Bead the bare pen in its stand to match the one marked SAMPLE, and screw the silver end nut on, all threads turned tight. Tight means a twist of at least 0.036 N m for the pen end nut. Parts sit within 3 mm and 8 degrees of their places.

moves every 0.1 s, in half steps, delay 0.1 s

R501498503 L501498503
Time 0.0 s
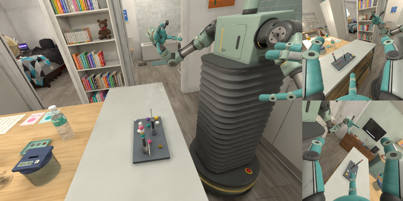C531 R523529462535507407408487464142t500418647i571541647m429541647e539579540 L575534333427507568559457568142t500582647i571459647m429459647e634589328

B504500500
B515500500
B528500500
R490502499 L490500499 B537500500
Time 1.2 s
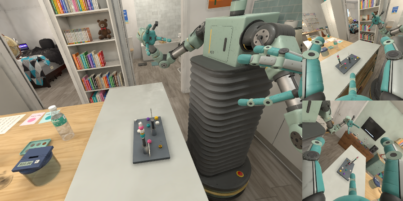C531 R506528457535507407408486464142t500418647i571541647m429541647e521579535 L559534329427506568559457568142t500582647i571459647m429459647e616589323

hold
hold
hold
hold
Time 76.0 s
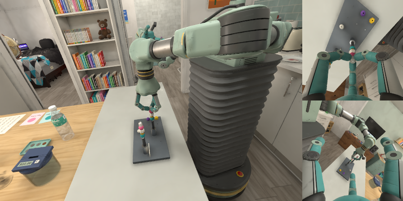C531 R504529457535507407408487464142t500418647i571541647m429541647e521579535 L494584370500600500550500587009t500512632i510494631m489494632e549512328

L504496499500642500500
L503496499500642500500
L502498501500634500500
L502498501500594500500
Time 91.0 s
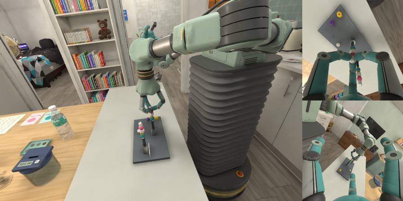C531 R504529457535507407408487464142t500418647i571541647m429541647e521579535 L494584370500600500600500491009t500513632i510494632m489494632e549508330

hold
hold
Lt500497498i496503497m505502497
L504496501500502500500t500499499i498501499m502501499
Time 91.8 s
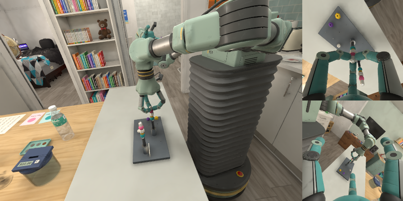C531 R504529457535507407408487464142t500418647i571541647m429541647e521579535 L494584371501600500599499489013t500515632i512493632m487494632e549508330

L503498499500374500500
L503498499499362502500t500501500i502499500
L503498499499358502500
L503498499499358502500m500499500
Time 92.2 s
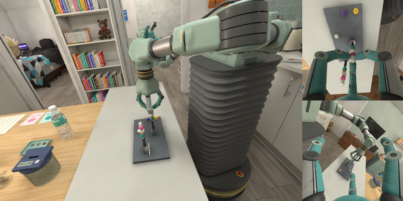C531 R504529457535507407408487464142t500418647i571541647m429541647e521579535 L494584370501600500582500558017t500517632i514492632m485492632e549510329

L504498501502358501500
L502496501500358500500
L503496499500358500500
L503496499500358500500
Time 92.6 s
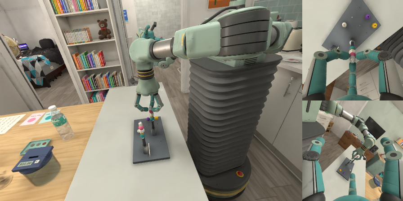C531 R504529457535507407408487464142t500418647i571541647m429541647e521579535 L494584370500600500511500599018t500517632i515492632m485491632e549513328

L504498499500358500500
L504498501500358500500e499530496
L504498501500358500500
L502498501500358500500
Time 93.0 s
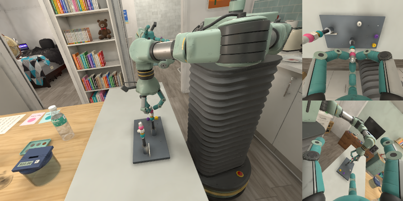C531 R504529457535507407408487464142t500418647i571541647m429541647e521579535 L494584370500600500432500574018t500517632i515492632m485491632e549516327

L503498499500358500500
L503498499500358500500
L503498499500358500500
L502496501498358499500
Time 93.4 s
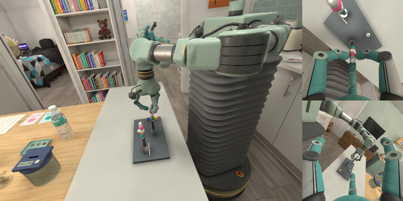C531 R504529457535507407408487464142t500418647i571541647m429541647e521579535 L494584370500600500400500498018t500517632i515492632m485491632e550521327

L502498501498358499500
L502496501500358500500
L502498501500358500500
L504498499500358500500
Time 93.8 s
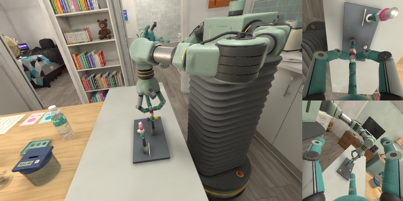C531 R504529457535507407408487464142t500418647i571541647m429541647e521579535 L494584370500600500436500424018t500517632i515492632m485491632e549525327

L504498499500360500500
L503498499500360500500
L502498501500358500500
L502498501500358500500
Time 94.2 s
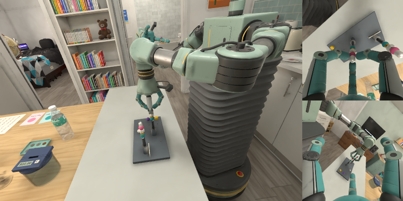C531 R504529457535507407408487464142t500418647i571541647m429541647e521579535 L494584370500600500514500401018t500517632i515492632m485491632e549529326

L502496501500358500500e492540510
L502496501500366500500t500496500i496502500m503502500
L502498501500404500500t500495500m504503500
L502498501500448500500i496502500
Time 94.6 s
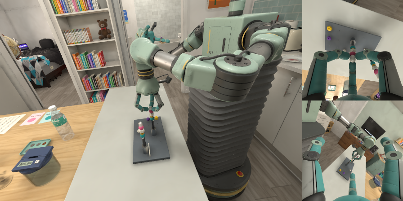C531 R504529457535507407408487464142t500418647i571541647m429541647e521579535 L494583370500600500582500443015t500515632i514492632m487492632e549536327

L504498499500484500500t500496500i496502500m504502500
L504498499500506500500t500499499i497501498m502501498
L504498499500550500500t500496497i493504495m507504495
L503500499500594500500t500493494i489506491m511506491
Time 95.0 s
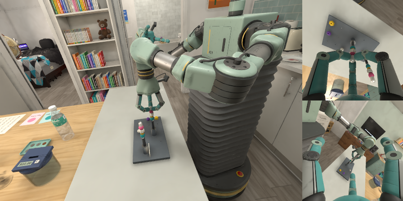C531 R504529457535507407408487464142t500418647i571541647m429541647e520579535 L494583370500600500588500452010t500513633i511493633m488493633e548537328

L502498501500626500500
L502498501500638500500
L502498501500642500500i491506494
L502498501499642502500
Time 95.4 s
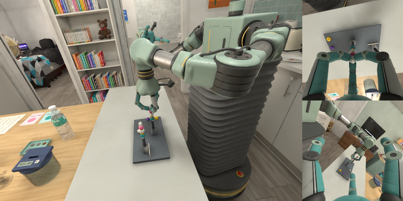C531 R504529457535507407408487464142t500418647i571541647m429541647e520579535 L494584370501600500534499406008t500512631i510494631m489494631e549533327

L503498499500642500500
L503498499500642500500
L503496499500642500500
L502498501502640501500
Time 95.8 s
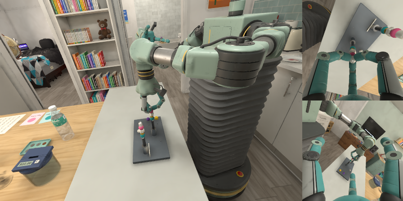C531 R504529457535507407408487464142t500418647i571541647m429541647e520579535 L494584370500600499452500412008t500512631i510494631m489494631e549527327

L502498501502640501500
L502496501500642500500
L503496499500642500500
L502496501500642500500
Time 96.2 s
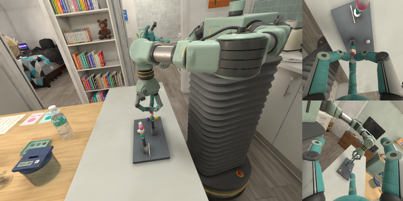C531 R504529457535507407408487464142t500418647i571541647m429541647e520579535 L494584370500600500403500478008t500512631i510494631m489494631e549522327

L504498501500642500500
L504496501501642503500
L504496501502642501500
L503496499502642501500
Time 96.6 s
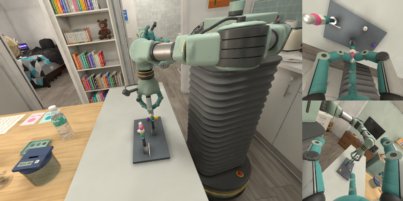C531 R504529457535507407408487464142t500418647i571541647m429541647e520579535 L494584370500600500419500558008t500512631i510494631m489494631e549518327

L502496501500642500500
L502496501499642502500
L504496501500642500500
L504496501500642500500
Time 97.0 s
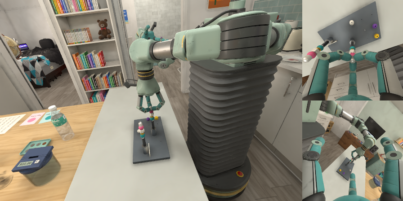C531 R504529457535507407408487464142t500418647i571541647m429541647e520579535 L494584370500600500490500599008t500512631i510494631m489495631e549514328

L502498501500642500500
L502498501500642500500
L503496499500642500500i493507494
L503496499500642500500
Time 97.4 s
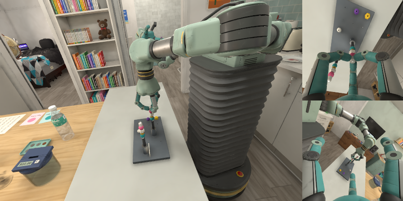C531 R504529457535507407408487464142t500418647i571541647m429541647e520579535 L494584370500600500568500573008t500512631i510493631m488495631e549511329

L503496499500642500500
L502496501500634500500
L504496501500596500500i494510493m512500493
hold
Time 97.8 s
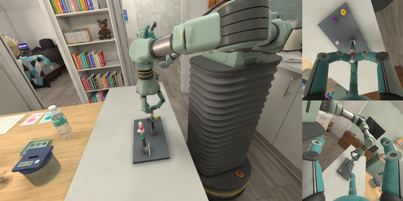C531 R504529457535507407408487464142t500418647i571541647m429541647e520579535 L494584370500600500600500501008t500512631i509492631m488498631e549508330

hold
L502496501500504500500
Li494511493m512499494
hold
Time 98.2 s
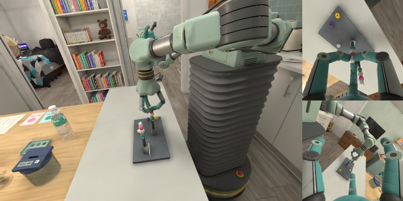C531 R504529457535507407408487464142t500418647i571541647m429541647e520579535 L494584370500600500599500487008t500512631i509492631m489497631e549508330

hold
Li494511493m512498494
hold
hold
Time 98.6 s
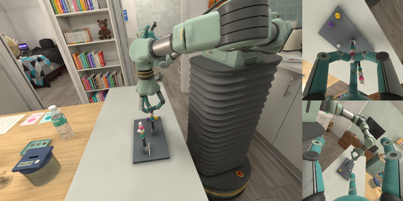C531 R504529457535507407408487464142t500418647i571541647m429541647e520579535 L494584370500600500599500487008t500512631i510493631m489497631e549508330

hold
hold
hold
L503494503m512498494
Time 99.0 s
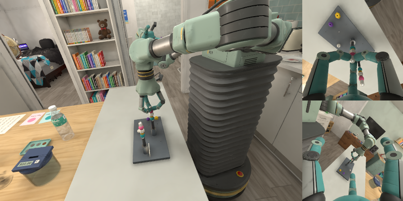C531 R504529457535507407408487464142t500418647i571541647m429541647e520579535 L494584370500600500599500487008t500512631i511494631m489496631e549508330

hold
hold
Lt500497498i496505496m506500497
Lt500500499i499500500m500501500
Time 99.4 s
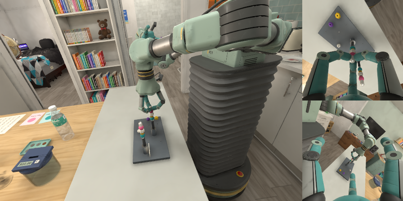C531 R504529457535507407408487464142t500418647i571541647m429541647e520579535 L494584370500600500599500488008t500512631i511494632m489495631e549508330

Lt500502500i501499500m499500500
L502496501t500503500i502499500m498498500
Lt500503499i504499499m498497499
Lt500508500i507497500m494494500
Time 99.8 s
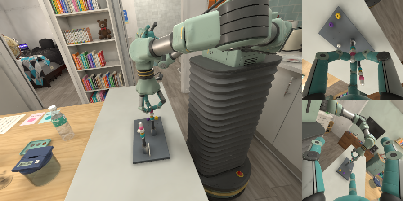C531 R504529457535507407408487464142t500418647i571541647m429541647e520579535 L494584371500600500599500487013t500515631i512493632m486495632e549507330

Lt500507501i507496501m493493500
Li505497501m495495501
Lt500502501
hold
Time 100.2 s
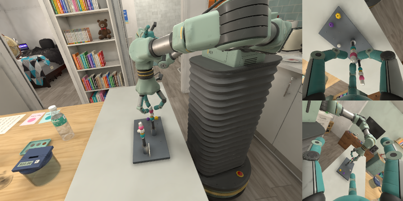C531 R504529457535507407408487464142t500418647i571541647m429541647e520579535 L494584371500600500599500487028t500522632i519489632m480489632e549507330

L504488499t500501500
L504468499
L505446497501490504500
L511432493499474508500e523458493
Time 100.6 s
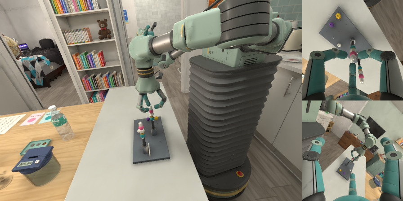C531 R504529457535507407408487464142t500418647i571541647m429541647e520579535 L494581370500600500599500487030t500523632i520489633m480489632e549507330

L519434487499456515500
L525446481500442519500
L530462474503434524500
L533472471505430525500
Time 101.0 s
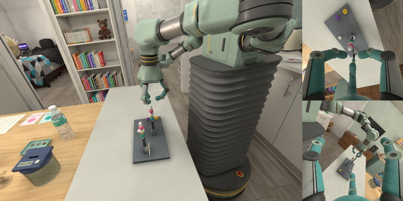C531 R504529457535507407408487464142t500418647i571541647m429541647e521579535 L496571368492600499599509514030t500523632i520489633m480489632e555500327

L536476467507430525500
L541478465509430524500
L547482459513430525500
L557486449515432526500
